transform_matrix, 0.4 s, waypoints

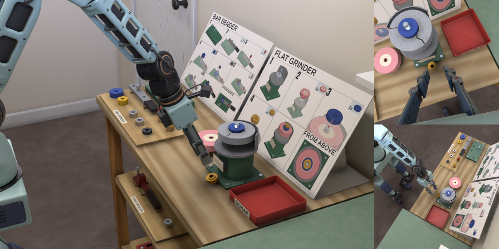R 546 -24 111, 40 -4 -92, -9 -100 0, 41. Base. Camera 47 -1066 798, 36 81 -46, 91 -41 -2
matrix: 0.912 -0.090 0.400 0.546 -0.083 -0.996 -0.036 -0.024 0.401 0.000 -0.916 0.111; gripper: 0.041
base: 0.000 0.000 0.000

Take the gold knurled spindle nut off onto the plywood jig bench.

matrix: 0.830 -0.076 0.553 0.549 -0.068 -0.997 -0.034 -0.014 0.554 -0.010 -0.833 0.078; gripper: 0.045
